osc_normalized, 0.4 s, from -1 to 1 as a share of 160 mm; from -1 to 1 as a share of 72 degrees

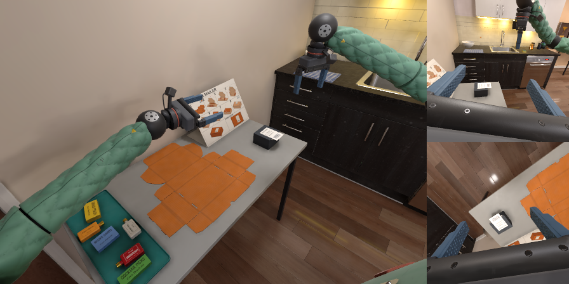R 715 -330 454, 0 0 -100, 0 100 0, 110. L 744 83 464, 21 -98 -5, -97 -20 -16, 110. Base. Camera 130 330 816, 73 -31 -61, -41 -91 -4

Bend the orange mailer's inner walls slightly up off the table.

[0.000, 0.000, 0.000, 0.000, 0.000, 0.000, -1.00, -0.157, 0.138, -0.591, 0.291, -0.239, -0.187, -1.00, 0.000, 0.000, 0.000]
